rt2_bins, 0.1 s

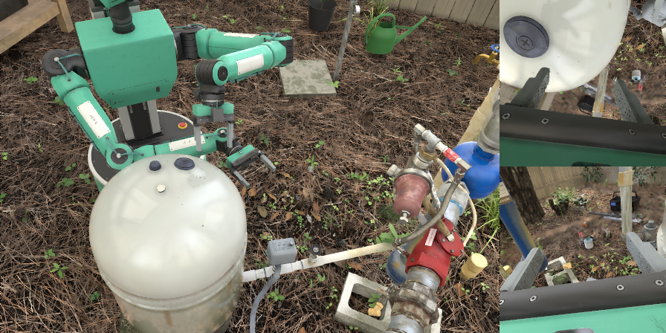R 666 286 655, 96 28 -7, 28 -96 -1, 110. L 672 122 879, 48 -17 -86, 6 98 -16, 85. Camera 1463 -148 1731, -59 29 -75, 40 91 4

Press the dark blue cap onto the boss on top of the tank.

0 128 128 128 128 128 128 0 120 114 136 126 120 115 59
